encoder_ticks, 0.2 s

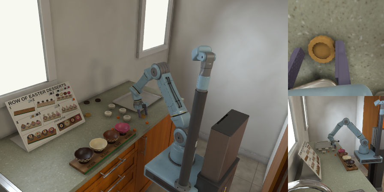R joints 11 36 -2 104 -20 70 -22, 490 -99 20, -34 4 -94, 15 99 -1, 53. Torso joints 510. Base. Camera -422 1034 884, 56 -71 -43, -76 -64 7
2174,2462,2030,3232,1816,2847,1793,53,510,0,0,2048

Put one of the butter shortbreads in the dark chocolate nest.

2174,2462,2030,3232,1816,2847,1794,41,511,0,0,2048
